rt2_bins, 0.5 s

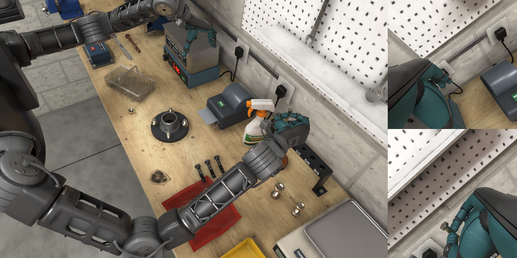R 747 -334 261, 51 81 -27, 85 -53 0, 0, tips 18 36 106, 19 53 108, 6 45 63, -10 38 59. L 659 43 282, 0 0 -100, -100 0 0, 96, tips 15 12 123, 21 -106 124, 4 -106 125, -13 -107 122. Base. Camera 239 -674 865, 31 55 -78, 88 -48 1

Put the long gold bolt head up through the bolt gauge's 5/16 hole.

0 128 128 128 128 128 128 255 128 128 128 128 128 128 128 128 128 128 128 128 128 128 128 128 128 128 0 128 128 128 128 128 128 128 128 128 128 128 128 156 128 128
